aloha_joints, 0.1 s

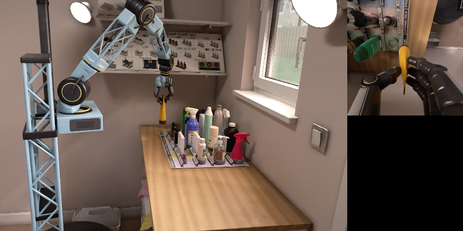R joints 16 36 52 109 -27 42 -119, 635 296 259, 4 21 -98, -97 23 1, 13, tips 0 -20 175, 30 13 178, 0 17 178, -30 13 178. Torso joints 572. Camera -28 -1454 644, 38 89 -25, 92 -38 4
[0.284, 0.626, 0.904, 1.901, -0.473, 0.737, -2.078, 0.09, 0.000, -0.020, 0.175, 0.030, 0.013, 0.178, 0.000, 0.017, 0.178, -0.030, 0.013, 0.178, 0.572]

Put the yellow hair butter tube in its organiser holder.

[0.280, 0.705, 0.877, 1.797, -0.491, 0.791, -2.129, 0.00, 0.000, -0.003, 0.169, 0.030, 0.003, 0.174, 0.000, 0.007, 0.175, -0.030, 0.005, 0.175, 0.572]
